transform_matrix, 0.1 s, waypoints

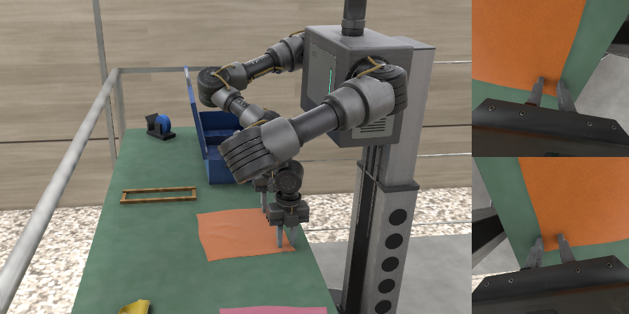R 272 3 13, 1 1 -100, 100 1 1, 28. L 273 196 14, 0 0 -100, -100 -1 0, 26. Base. Camera 615 1271 786, -16 -90 -41, -98 18 0
right matrix: -0.010 1.000 0.007 0.272 1.000 0.010 0.005 0.003 0.005 0.007 -1.000 0.013; gripper: 0.028
left matrix: 0.013 -1.000 0.003 0.273 -1.000 -0.013 0.000 0.196 0.000 -0.003 -1.000 0.014; gripper: 0.026
base: 0.000 0.000 0.000

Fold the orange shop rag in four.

right matrix: -0.002 1.000 0.009 0.275 1.000 0.002 0.006 0.003 0.006 0.009 -1.000 0.010; gripper: 0.022
left matrix: 0.008 -1.000 0.003 0.276 -1.000 -0.008 -0.001 0.196 0.001 -0.003 -1.000 0.012; gripper: 0.022
base: 0.001 0.000 0.000
